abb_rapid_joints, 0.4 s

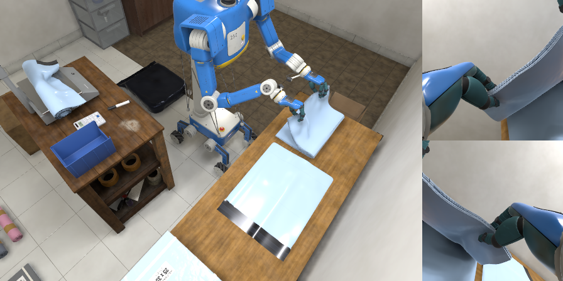R joints 15 12 -18 117 -16 -60 30, 629 -131 944, 58 -1 -81, 81 -1 58, 4, tips 26 28 126, 21 51 126, 7 44 123. L joints 22 18 -29 113 -18 -64 43, 635 81 942, 58 -1 -82, -82 2 -58, 6, tips 6 -28 125, 21 -45 124, 8 -53 127. Torso joints 604. Base. Camera 805 -1058 1967, -35 44 -83, 77 64 1
T_ROB_R: MoveAbsJ [14.5,12.4,-18.2,116.5,-16.0,-60.2,30.5], vmax, fine, tool0;
T_ROB_R: g_MoveTo 4.3;
T_ROB_R: Set_thumb [26.0,28.1,125.6];
T_ROB_R: Set_index [21.0,50.8,125.8];
T_ROB_R: Set_middle [6.6,43.9,123.2];
T_ROB_L: MoveAbsJ [21.9,17.9,-29.2,113.0,-18.3,-64.1,43.3], vmax, fine, tool0;
T_ROB_L: g_MoveTo 5.6;
T_ROB_L: Set_thumb [5.5,-28.1,124.7];
T_ROB_L: Set_index [21.2,-44.7,123.7];
T_ROB_L: Set_middle [7.6,-52.6,127.0];
Set_torso [603.9];
Set_base [0.0,0.0,0.0];

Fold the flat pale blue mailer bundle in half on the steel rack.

T_ROB_R: MoveAbsJ [3.7,12.8,-22.4,115.7,-31.1,-44.4,41.4], vmax, fine, tool0;
T_ROB_R: g_MoveTo 0.0;
T_ROB_R: Set_thumb [19.3,64.8,110.8];
T_ROB_R: Set_index [18.2,27.9,114.7];
T_ROB_R: Set_middle [4.6,38.2,119.3];
T_ROB_L: MoveAbsJ [11.1,17.3,-32.7,112.6,-35.5,-50.8,53.2], vmax, fine, tool0;
T_ROB_L: g_MoveTo 0.0;
T_ROB_L: Set_thumb [18.6,-65.8,110.6];
T_ROB_L: Set_index [18.6,-27.0,113.6];
T_ROB_L: Set_middle [4.9,-38.6,119.6];
